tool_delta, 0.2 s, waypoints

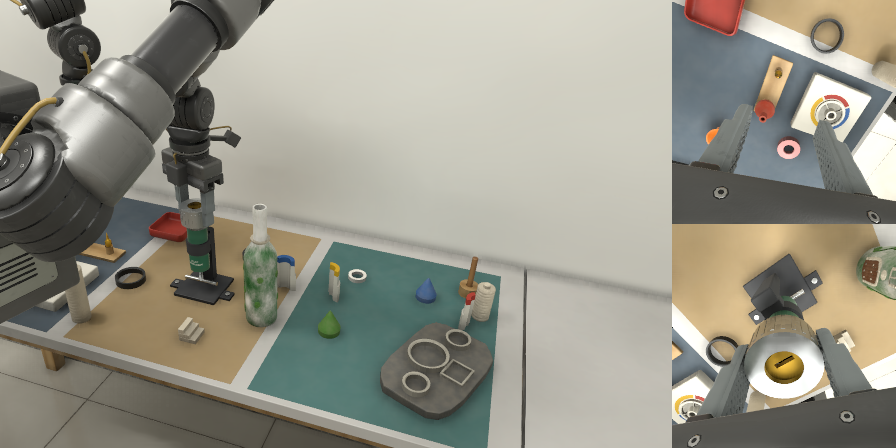R -234 529 908, 0 100 0, 80 0 -60, 55. L -448 459 1007, 0 100 0, -15 0 -99, 55. Base. Camera 710, 3 51 86, 100 -5 0

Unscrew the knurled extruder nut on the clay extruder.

R500500500500500500509 L501500500500500501500
